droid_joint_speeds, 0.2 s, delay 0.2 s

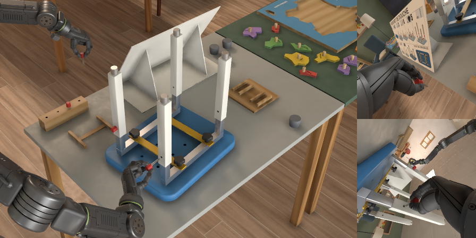R joints 43 72 -90 69 -137 -70 134, 512 -421 148, 99 12 -1, -11 96 26, 6, tips 13 28 104, 20 44 106, 6 50 105, -8 36 47, -18 35 43. L joints 79 30 -91 63 75 -44 16, 691 157 162, 1 0 -100, -93 38 -1, 8, tips 13 -27 104, 20 -46 105, 5 -49 105, -9 -36 47, -18 -35 43. Torso joints 703. Base. Camera -97 -1204 1203, 51 55 -66, 74 -67 1

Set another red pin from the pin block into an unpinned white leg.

[0.03, -0.05, 0.01, -0.06, -0.02, 0.02, 0.04, 1.00, 0.000, 0.000, 0.000, 0.000, 0.000, 0.000, 0.000, 0.000, 0.000, 0.000, 0.000, 0.000, 0.000, 0.000, 0.000, 0.00, 0.01, 0.00, 0.01, -0.01, 0.00, 0.01, 1.00, 0.000, 0.000, 0.000, 0.000, 0.000, 0.000, 0.000, 0.000, 0.000, 0.000, 0.000, 0.000, 0.000, 0.000, 0.000, 0.000, 0.000, 0.000, 0.00]
